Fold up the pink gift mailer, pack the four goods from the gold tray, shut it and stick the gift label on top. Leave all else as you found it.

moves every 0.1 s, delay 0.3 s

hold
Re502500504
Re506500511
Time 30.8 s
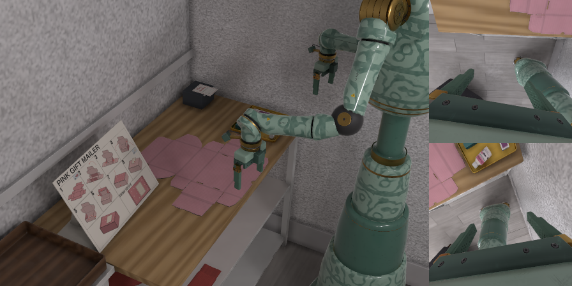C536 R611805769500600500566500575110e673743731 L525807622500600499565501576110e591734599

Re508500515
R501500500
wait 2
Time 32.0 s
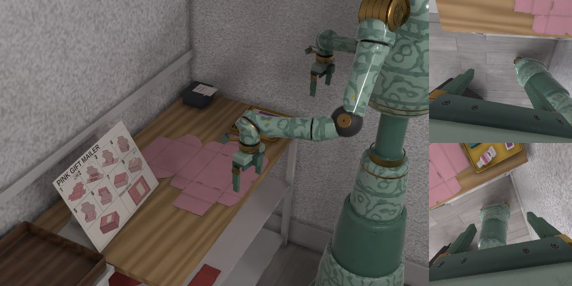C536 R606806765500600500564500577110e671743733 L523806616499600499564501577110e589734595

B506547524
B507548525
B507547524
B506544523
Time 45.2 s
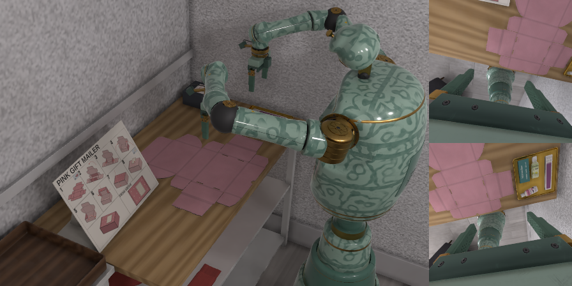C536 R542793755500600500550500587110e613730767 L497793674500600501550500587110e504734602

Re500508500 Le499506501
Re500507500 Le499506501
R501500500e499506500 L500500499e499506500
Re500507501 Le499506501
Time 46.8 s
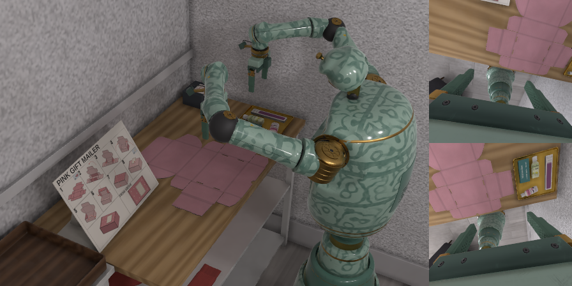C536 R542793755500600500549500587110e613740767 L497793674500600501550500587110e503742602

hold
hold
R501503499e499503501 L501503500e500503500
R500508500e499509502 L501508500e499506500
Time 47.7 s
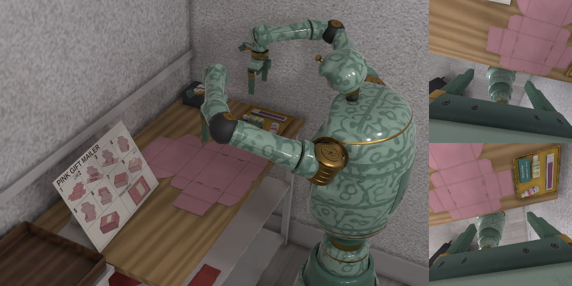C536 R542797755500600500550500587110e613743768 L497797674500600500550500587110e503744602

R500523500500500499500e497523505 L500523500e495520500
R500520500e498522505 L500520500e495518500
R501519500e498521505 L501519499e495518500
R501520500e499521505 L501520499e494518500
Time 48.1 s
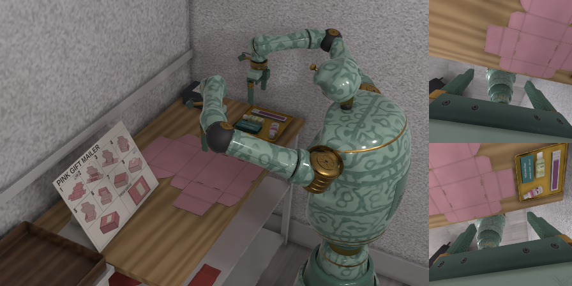C536 R542808755500600500550500587110e612754770 L497808674501600500550500587110e501753602

R500518499e499519505 L500518500e495517500
R500516499e498517504 L500515500e496515500
R500518500e499519504 L501518500e495517500
R501523500e498524506 L500523500e494520500
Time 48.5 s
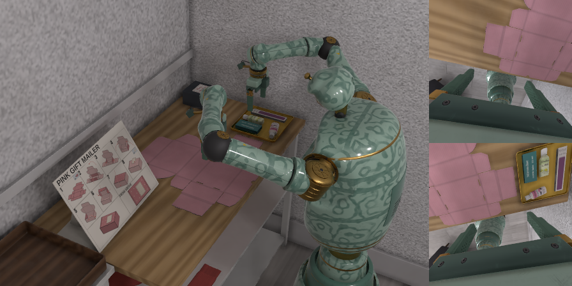C536 R542816755501600500550500587110e611763773 L497816674501600500550500587110e498760602

R500523500e498525506 L500523500e493521500
R500523500e498525506 L500522500e493521500
R501522499e498524506 L501522499e493521500
R501522499e498524506 L501522499e493520500
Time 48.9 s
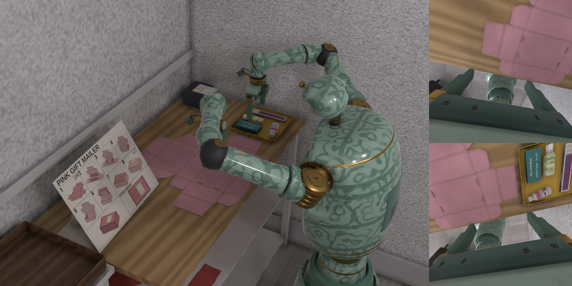C536 R542825755501600500550500587110e611772775 L496825674501600500550500587110e496768602

R501522500e498524506 L501522499e493520500
R501522500e498524506 L501522500e493520501
R501520500e498524506 L501521500e493519501
R501517499e498522506 L501517499e495516499
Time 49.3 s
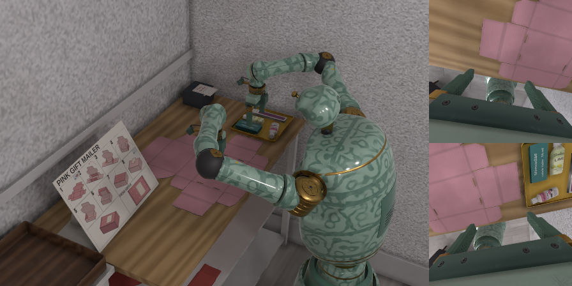C536 R542835755501600500550500587110e610782777 L496835674501600500550500587110e493777602

R501512499e499518505 L502512499e496513499
R501507499500500501500e500511503 L501507499e498507501
R502502499 L501502499500500501500e500501500
R502499499 L502499499e501498500
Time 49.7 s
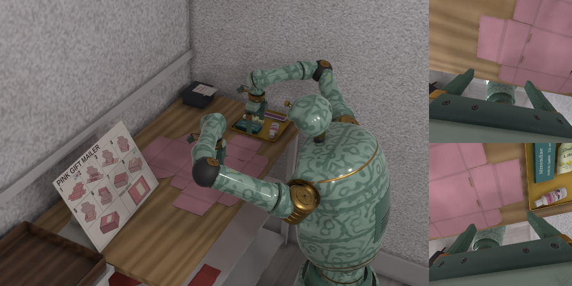C536 R542843755501600500550500587110e609792780 L497844674501600500550500587110e490785602

hold
hold
hold
R482507512501500501469 L480508509501500501469
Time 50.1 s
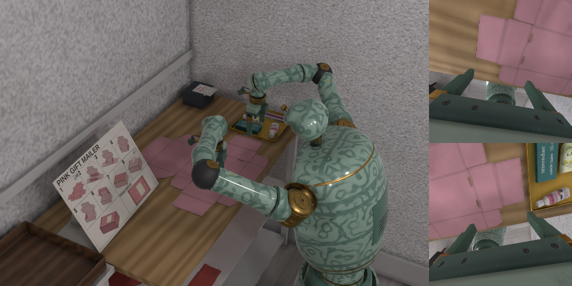C536 R543845754500600500550500587110e610795781 L497845674500600500550500587110e490786602

R464515524503500502460 L459515517501500503460
R454520531503500502460 L449520522501500504460
R455519531503500503460 L450519522501500504460
R457517530504500504460 L451517521501500505460
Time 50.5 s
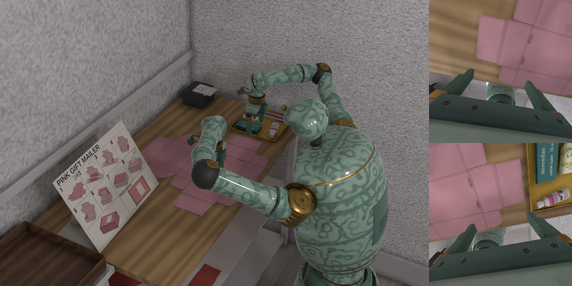C536 R540845756499600501550500587101e608795781 L494846675499600501550500587108e489787603

R457518529504500504468 L452519521501500505462
R463525524503500503500 L458526519501500504500
R471533519503500503500 L467532515501500504500
R483539511 L481538508
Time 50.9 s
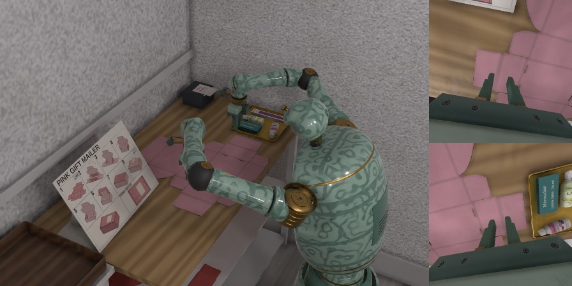C536 R521854770496600505550498587021e594801779 L473854685494600501549502587028e487796613

R492541505501500502500 L492542504
R497534501 L498535502
R499523499 L500523501501500501500
R501511499 L501510500
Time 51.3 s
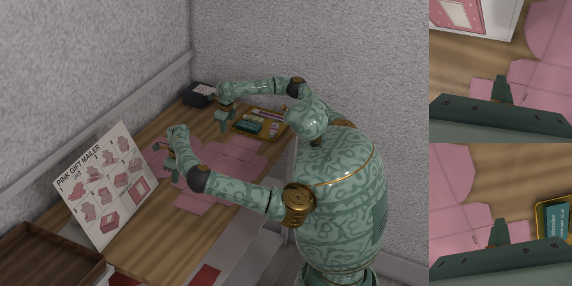C536 R509867778494600508550496586000e584810777 L459867691491600501549504587000e485806621

L501506500
hold
hold
R496504494 L503505504
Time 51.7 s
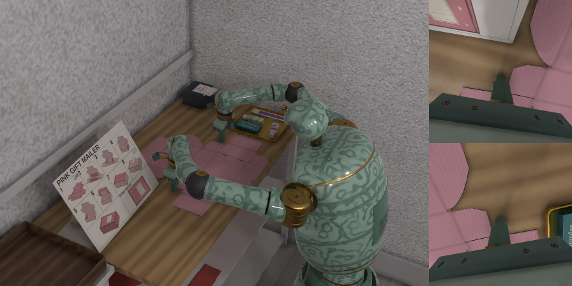C536 R508876778492599509550496586000e584815777 L459877692489599503549503587000e485812622

R492504490 L504504508
R492504490 L506503513
R495504495 L506502513502500499500
L504501510508501495500
L503498506515502491500
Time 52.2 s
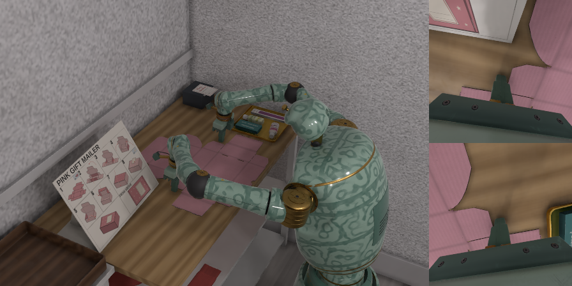C536 R507876777493599509550496586000e582815776 L459877692489599502549504587000e485812623

L504494507522503488500
L505489509524503487500
L506484512522503488500
L509483516519502490500
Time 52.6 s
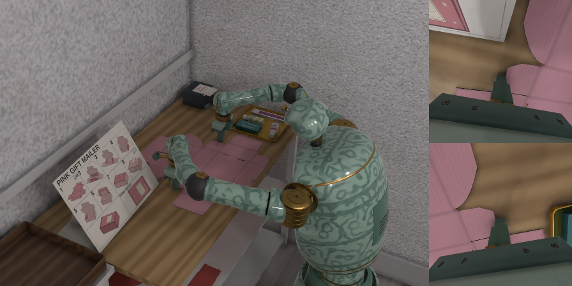C536 R507876776494599509550495586000e582815776 L460876695495599512550492586000e484814621

L515485525512501493500
L520489533504501497500e502494522
L525497541497501500500
L522505540492499504500
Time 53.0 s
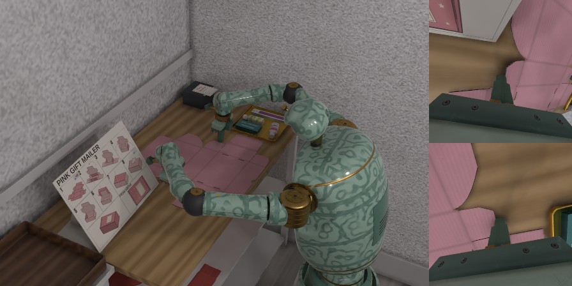C536 R507876777494599509550495586000e581815776 L461870697511591540549460577000e482820609

L517510532489498506500
L515517527488498507500
R497503496 L510520519490499506500
R495502493498500501500 L505518510493499504500
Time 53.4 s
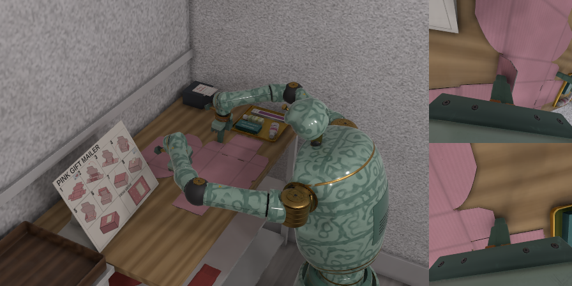C536 R506876776494599508550496586000e582815776 L470868712511592538550462578000e484817622

R495501492492499505500 L501512503
R495499491484498509500 L501508501499500501500
R495494491478497512500
R494489489476497513500
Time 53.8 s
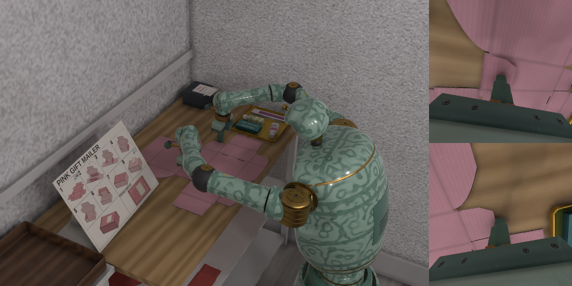C536 R506876776494599508550496586000e581815775 L474875719503597524550478583000e489816636

R492485486477497512500
R499501500501500499500 L499501500500500500510
L499501500500500500505
hold
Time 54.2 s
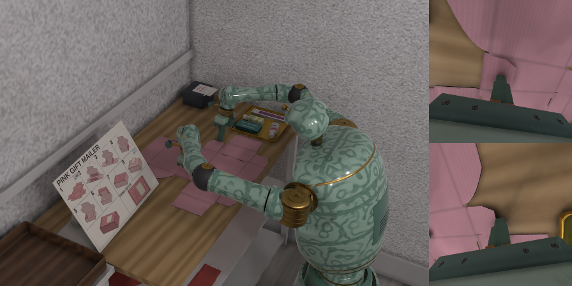C536 R505874775479596483546525585000e589819779 L474874719501597523551480584000e490816637

hold
hold
hold
R503500503510501495500
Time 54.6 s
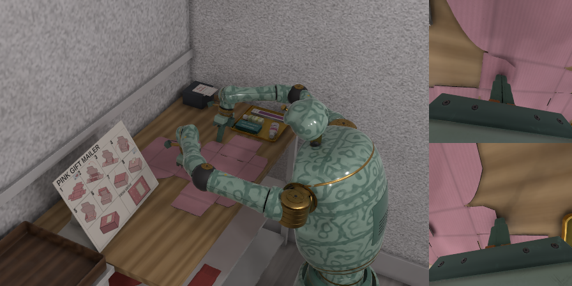C536 R505875775480597484546524585000e588819779 L473874719501597523550480584000e490815637

R506501507519503490500 L501502500
R504503505518503491500 L501503500
R501506501512501494500 L501504500
R497506496506500497500
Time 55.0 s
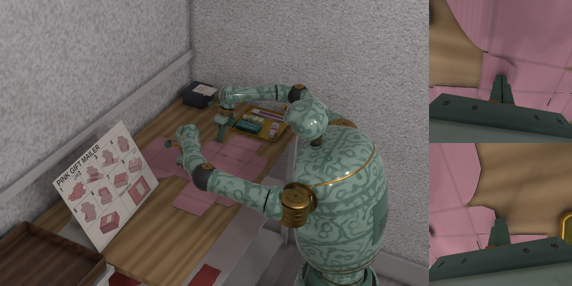C536 R506875776482598489547519586000e588818779 L473874719501597523551480584000e490815637

R495502491501500499500
R496499492493499504500
R497497495485498508500
R497493495479497511500
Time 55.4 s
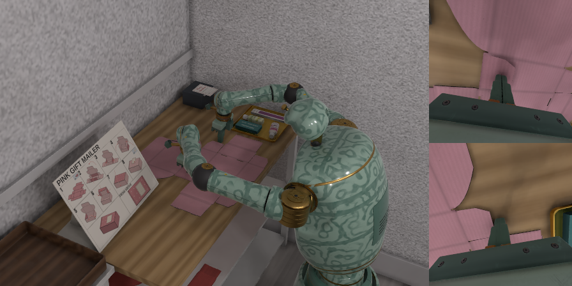C536 R506876776492599508550497586000e582816776 L473875719501597523551480584000e490815637

R497489493477497513500
R495486490478498512500
R492485485482498510500
R487485477489498507500
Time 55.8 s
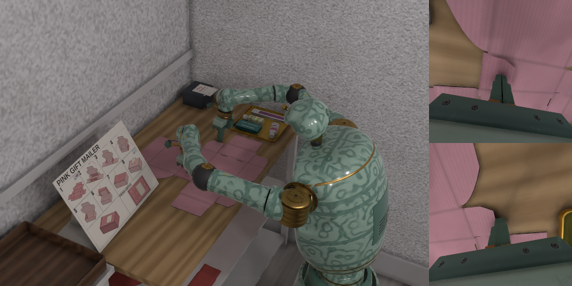C536 R505875775483598490548517586000e587819778 L473874719501597522551480584000e490815637

R483489469
R481493467502500499500e481490491
R481497466507501496500
R482506467510501494500
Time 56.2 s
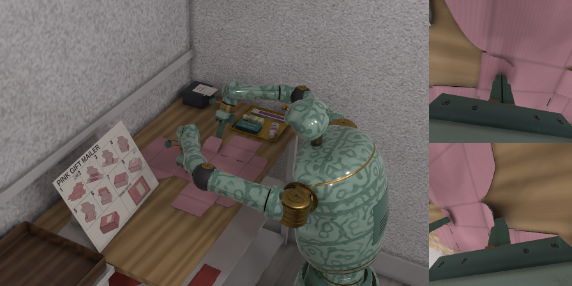C536 R502869770470589467542543580000e591822780 L473874719500597522551481584000e490815637

R484516471512501493500
R489520480511501494500
R494518489508501496500
R498511496504501498500
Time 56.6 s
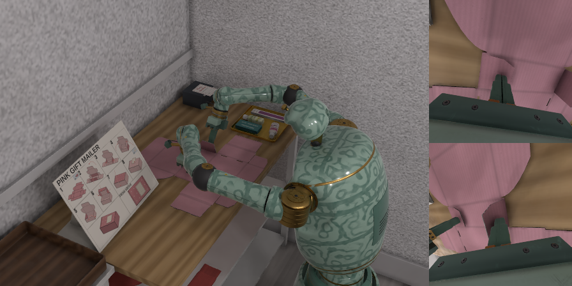C536 R494868756474593475544535583000e580818775 L473874719501597523551480584000e490815637

L501504501
hold
hold
R505486509 L494487489501500499500
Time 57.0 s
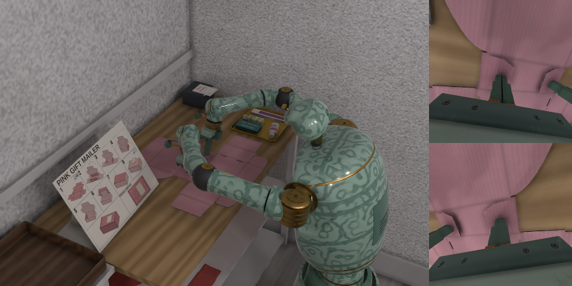C536 R491874750480597487547521585000e573817770 L473874719501597523551480584000e490815637

R512470519500500500500 L488472476501501499500
R523468524501500500500 L489470464500501500500
R534481521501500498500 L498481458498500500500
R544494512502500496500 L512493456495500500500
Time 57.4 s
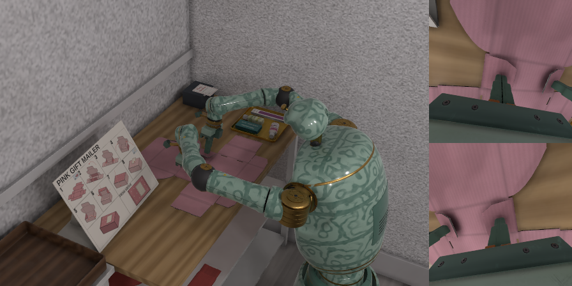C536 R492871753481597487548521585000e573816770 L471871716501597523551480584000e489815635

R550501501503500494500 L526500456493500499500
R555502494504500494500 L534501456493500499500
R555502493504500494500 L535502456492499500500
R555503494504501493500e532491509 L535503457492499500500
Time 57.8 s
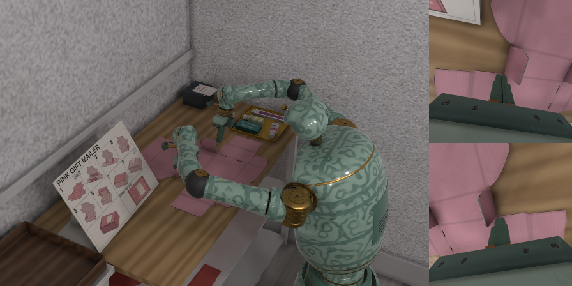C536 R507864759484598490548517586000e585811777 L473865699501598519551483584000e485809619

R555504493503501493500 L535503457492500499500
R555503493503500493500 L535503456492500499500
R553506492504500493500 L534506458492500500500
R543516491504500494500 L530515467493500501500
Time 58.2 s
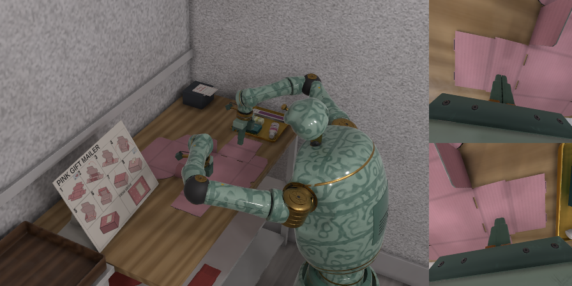C536 R530866756492600496550508586000e600808782 L487866681500600509550492586000e484804606

R532526491504500495500 L524525477494500501500
R517526494 L515526488
R506520497 L506519496
R501510499 L502510499
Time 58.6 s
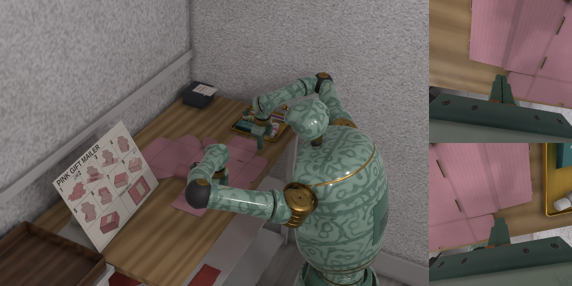C536 R549871752499600502550499586000e613808784 L500871666498600500550501586000e484801597

hold
hold
R498504494 L503505503
R496503490 L506504507499500500500
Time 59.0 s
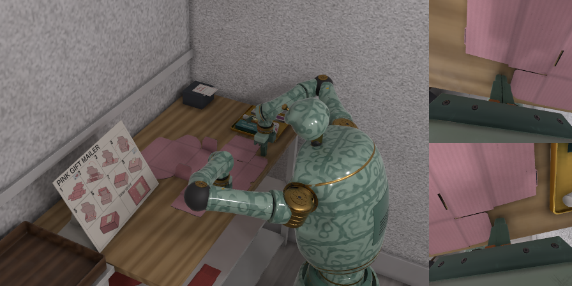C536 R552876751501600503550497586000e613811785 L502877664498600498550502586000e484804598

R496503490 L508503510
L508503511502499499500
L505501508508500495500
L502499505515500491500
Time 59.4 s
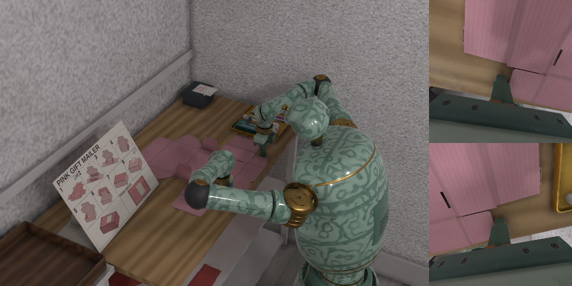C536 R551876749502600503550496586000e611811785 L503877665498600497551504586000e484803600

L502494504522500488500
L503489506524500487500
L505484509522500488500
L508483514518500490500
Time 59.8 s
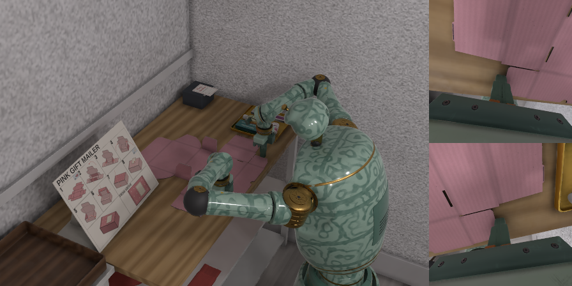C536 R551876748502600503550496586000e610811785 L505876667506599511550488586000e483807596

L513484523512500493500
L518488531
L519495536498500501500e491486544
L519498534493500504500
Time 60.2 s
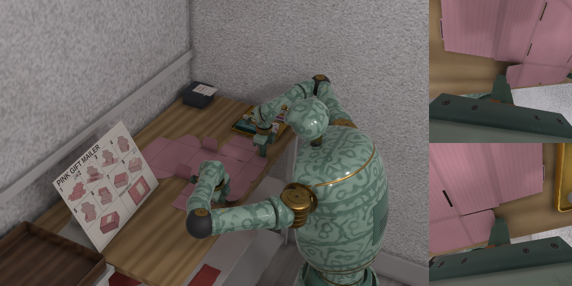C536 R551876748502600504550496586000e610811785 L506870670521591537546458578000e485815579

L518507532489500506500
L516515528488500507500
R498502497 L511518520490500506500
R497501495499500501500 L506518511492500505500
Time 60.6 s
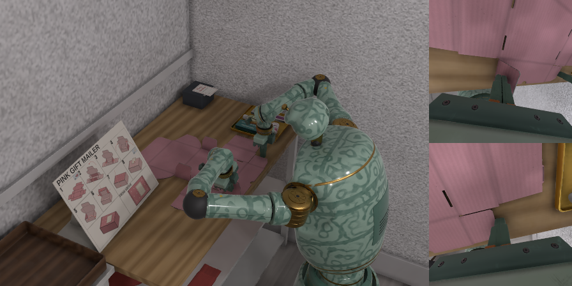C536 R551876748502600503550496586000e610810785 L515868685519593532547463580000e483810596

R496500495492500505500 L502511504
R497498495484500509500
R497493495478500512500 L501506501
R497488493476500513500
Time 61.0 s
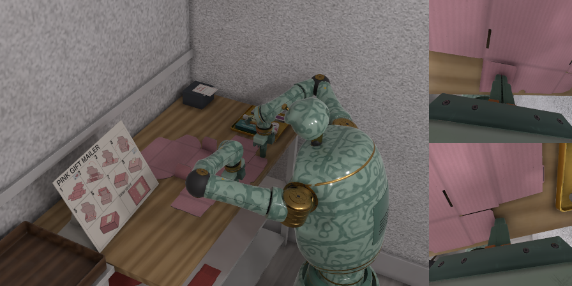C536 R551876748501600502550498586000e610810785 L519875692510598518549479585001e484806616

R495485490478500512500
R492484485482500510500
R487485476488500506500
R482488467
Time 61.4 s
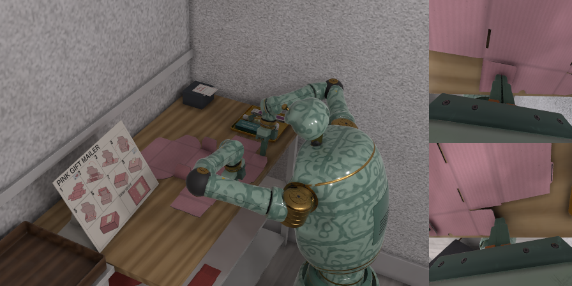C536 R550873747484595474548531582000e625816786 L519875692510598518549480585001e485805617

R480493466502500499500
R481498467507500497500e454485498
R482507468511500495500
R484515472512500493500
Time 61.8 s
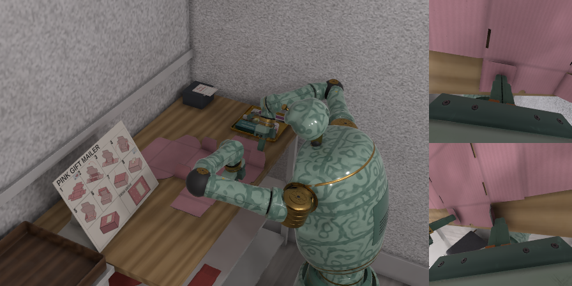C536 R544868737478590462545544578000e625817786 L519875692510598518549479585000e485805617

R489519480510500494500
R494518489508500496500
R497511496
R499504499501500500500
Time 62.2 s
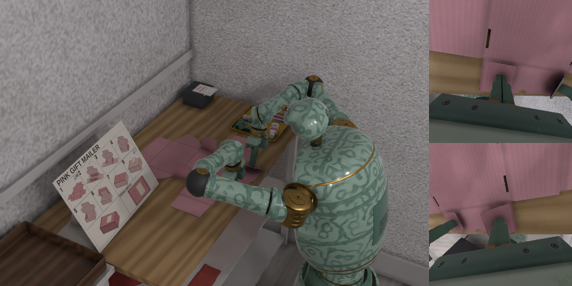C536 R537872724487596477548527583000e603811783 L519875692510598518549479585000e485806617

hold
hold
R504486510 L495488491
R510469520500500500500 L487472480500501499500
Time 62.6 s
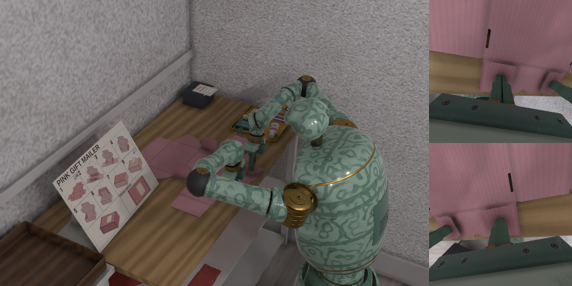C536 R537874723489598483549521585000e595810781 L519875692510598518549479585001e485806617

R516460526504500501500 L478469475500504501500
R518464524509500503522 L472477478498509503500
R513473512516501508500 L467487495496519506500
R507483499521502512529 L467492512494529508511
